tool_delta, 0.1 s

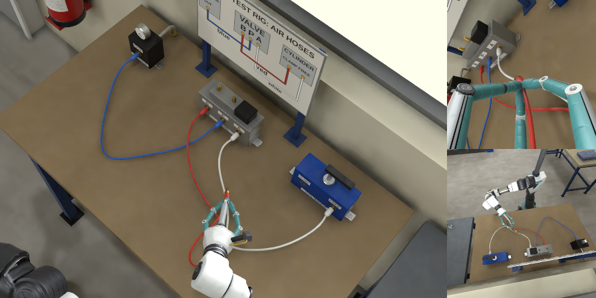R 54 1456 579, 15 51 85, -9 86 -50, 1, tips 0 -5 198, 7 3 199, -8 3 199. Base. Camera 1556, 3 89 46, 100 -3 0

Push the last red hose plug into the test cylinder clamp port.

R578506509505527514499t500503498i490496496m510496496 B500500500
